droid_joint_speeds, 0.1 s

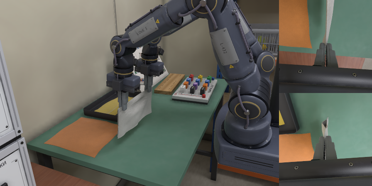R joints -44 46 -7 82 -16 63 139, 460 75 177, 9 0 -100, -100 4 -9, 2. L joints 1 20 0 99 -24 57 -83, 470 268 177, 9 0 -100, -100 5 -9, 2. Torso joints 496. Base. Camera 35 970 550, 43 -83 -37, -89 -45 -4

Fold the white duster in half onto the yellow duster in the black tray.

[0.20, -0.16, -0.06, 0.03, -0.25, -0.22, -0.18, 0.98, -0.24, 0.21, 0.06, -0.26, -0.10, -0.12, 0.33, 0.97, -0.005, 0.000, 0.000, 0.00]
